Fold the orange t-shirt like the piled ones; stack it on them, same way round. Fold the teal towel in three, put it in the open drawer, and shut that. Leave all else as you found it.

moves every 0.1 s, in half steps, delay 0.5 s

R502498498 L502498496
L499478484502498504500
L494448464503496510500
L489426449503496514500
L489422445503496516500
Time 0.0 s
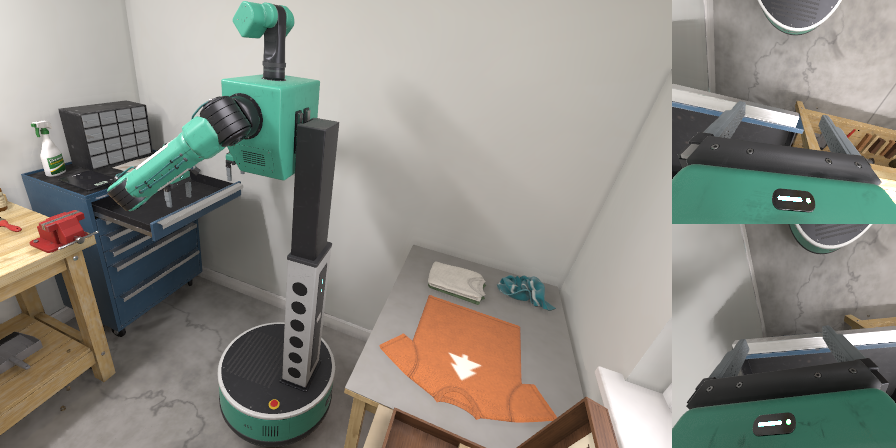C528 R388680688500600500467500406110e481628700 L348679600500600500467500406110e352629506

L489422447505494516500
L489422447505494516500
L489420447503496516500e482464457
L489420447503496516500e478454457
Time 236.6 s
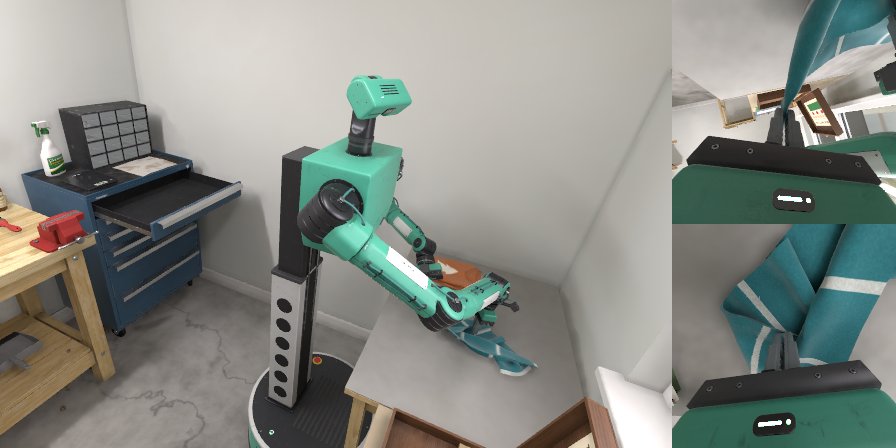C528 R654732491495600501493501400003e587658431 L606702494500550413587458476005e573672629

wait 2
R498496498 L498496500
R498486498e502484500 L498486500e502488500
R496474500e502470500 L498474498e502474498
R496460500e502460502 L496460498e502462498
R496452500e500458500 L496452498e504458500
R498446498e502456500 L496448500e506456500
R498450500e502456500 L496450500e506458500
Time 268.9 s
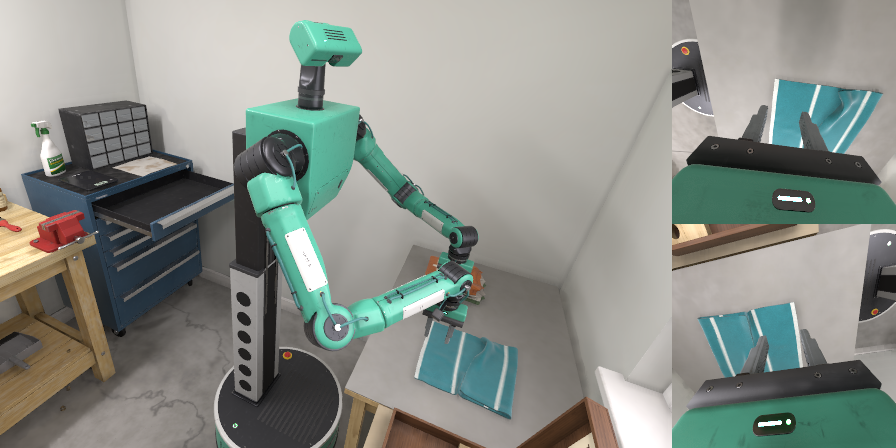C528 R596693439502600499409502541048e512649399 L623694502502600499589498454048e587642589

hold
R496506500e502504498 L498504500e498512494
R496520500e502518498 L498518500e498526494
R498534500e504534500 L496534500e500536496
R500544500e502542502 L498544500e502542496
R498550500e502544502 L498550500e500546496
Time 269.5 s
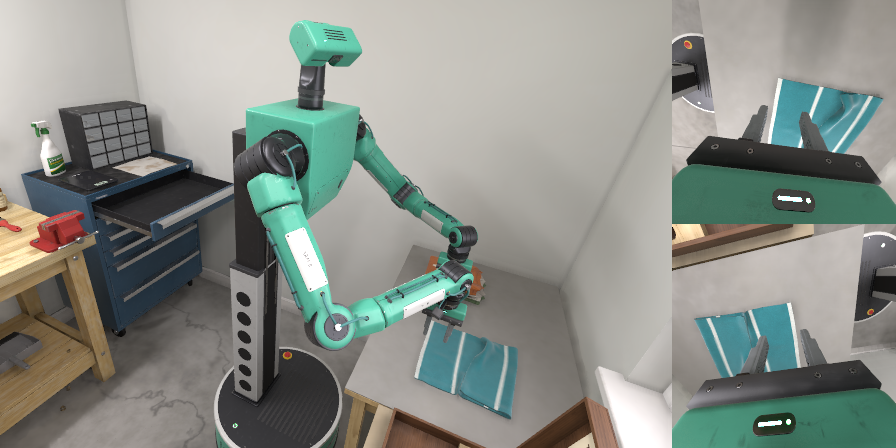C528 R595692439499600500409499541048e512649399 L622693502501600500591499459048e586643589

R498550500e500544502 L498550500e498546496
R498542500e502542502 L498542500e500542496
R498538502e502540500 L498538500e502540496
R498538500e502540500 L498536500e502542496
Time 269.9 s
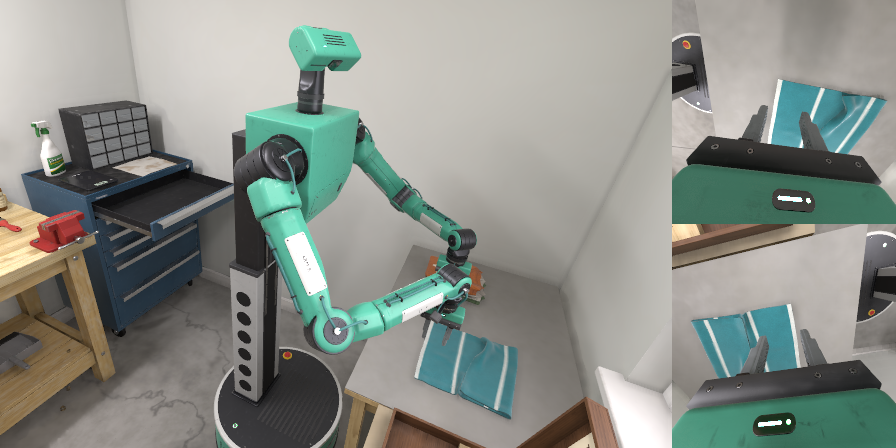C528 R595696439499600500409499541048e512653399 L622698502501600500591499459048e586647589

R498540500e502542500 L498538500e502542496
R498540500e502542500 L498540500e502542496
R498538500e502542500 L498540500e502542496
R498538500e502542500 L498538500e500542496
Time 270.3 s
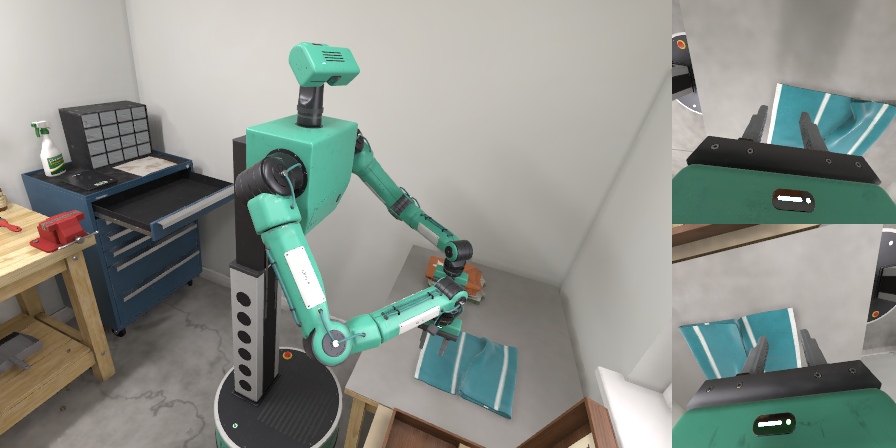C528 R595707439499600500409499541048e511662399 L622708502501600500591499459048e585657588

R498534500e504540500 L498532500e502540496
R498522500e504532498 L498520500e504532496
R498506500
L498500500
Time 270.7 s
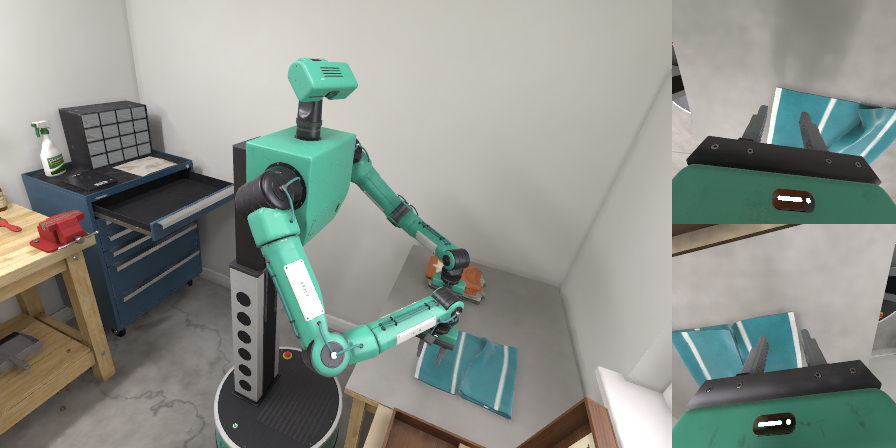C528 R595716439499600500409499541048e512671399 L622717502501600500591499459048e586666589

hold
hold
hold
L517492487498504498500
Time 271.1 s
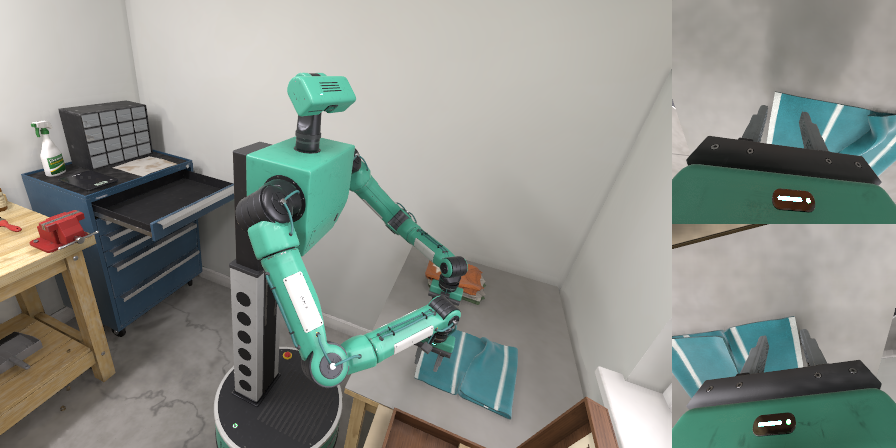C528 R595723439499600500409499541048e512680399 L622724502501600500591499459048e586674589

L538486472498508496500
L552482459498512494500
L559484451498514494500
L567488444496514492500
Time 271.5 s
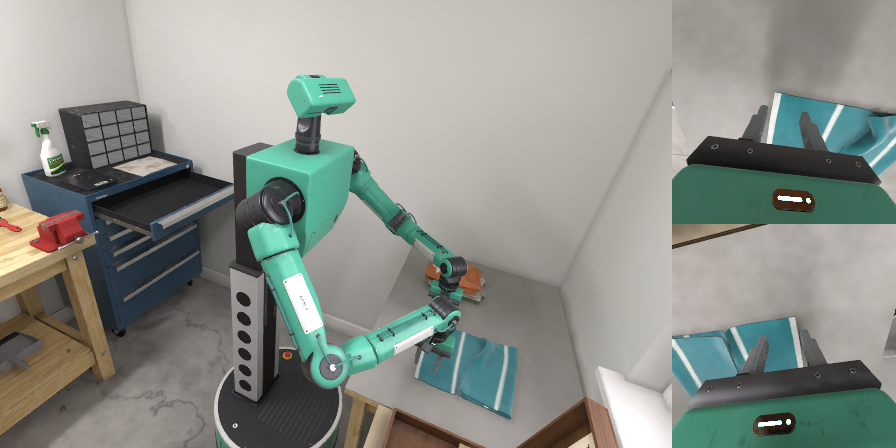C528 R595723439499600500409500541048e512680399 L622724502501600500591499459048e586674589

L575492440497516490500
L578496436497520490500
L576502436497520488500
L569510442497518486500
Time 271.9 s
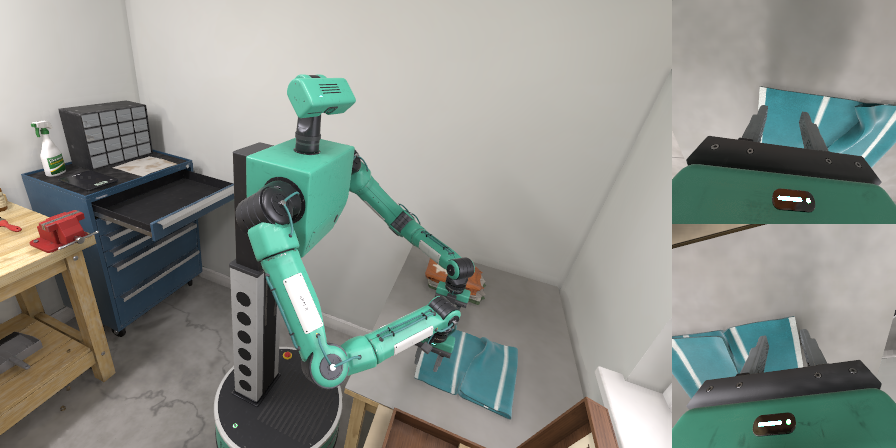C528 R595723439499600500409500541048e512680399 L629722497503600499589497454048e589673583

L561514447499518488500
L551518455499516490500
L542516464497512490500
L523510481498508492500
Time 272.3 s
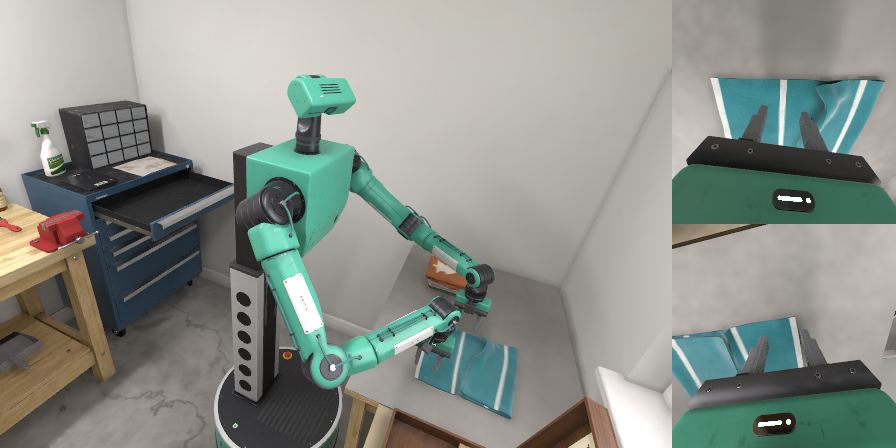C528 R595723439499600500409500541048e512680399 L645721485508600496582491443048e595668569

hold
L498498500
hold
L498502502500498502500
